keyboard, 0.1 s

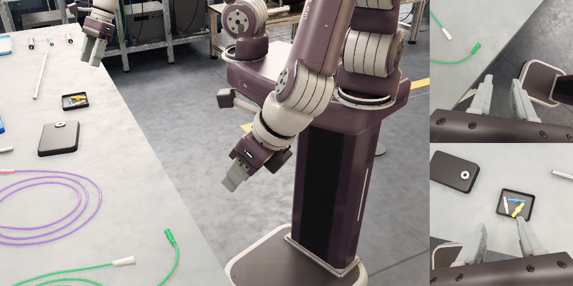R -397 434 1205, -35 88 -32, -70 -1 71, 50. L 22 432 583, -41 87 29, 60 1 80, 30. Base. Camera 570, -2 53 85, 100 4 0

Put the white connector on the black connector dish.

esc
